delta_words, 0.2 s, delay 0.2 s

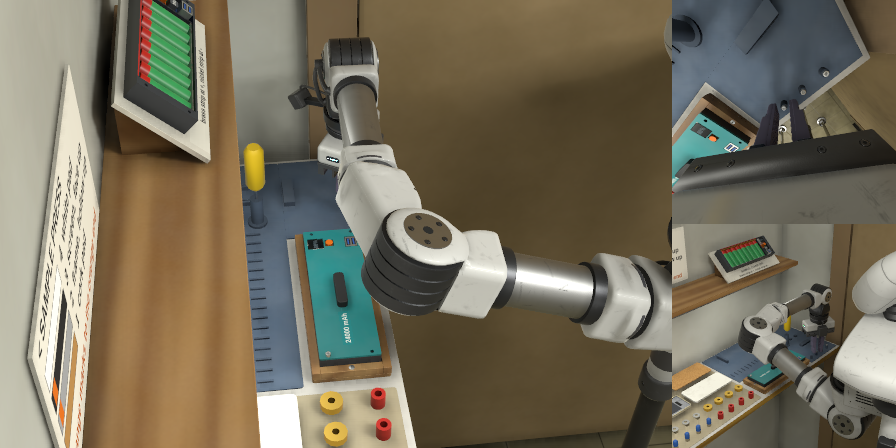R 17 995 1132, 0 100 0, 40 0 92, 16. Camera 1021, 0 68 73, 100 0 0

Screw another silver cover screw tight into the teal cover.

R down 1 close 10
